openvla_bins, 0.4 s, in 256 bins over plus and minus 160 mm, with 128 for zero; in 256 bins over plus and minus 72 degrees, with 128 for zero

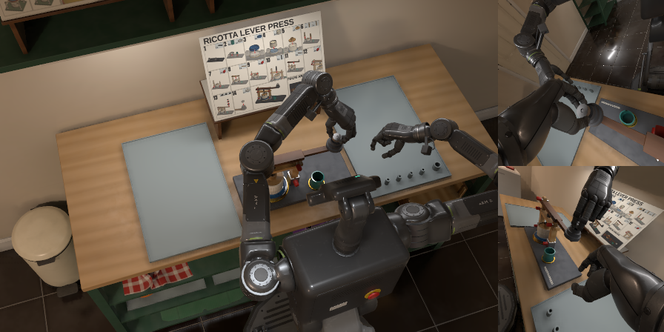R 427 -48 1816, -37 57 73, -82 -57 4, 15, tips 15 26 124, 15 69 125, 7 43 74, -10 41 66, -22 39 60. L 282 -94 1774, -5 53 85, -92 -35 17, 21, tips 15 -29 124, 24 -65 126, 5 -65 125, -10 -41 57, -22 -41 52. Base. Camera 1708, 1 -51 -86

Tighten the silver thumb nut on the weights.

128 128 128 128 128 128 40 128 128 128 128 128 128 128 128 128 128 128 128 128 128 128 128 128 128 128 128 128 18 128 128 128 128 128 128 128 128 128 128 127 128 128 127 127 128 128 128
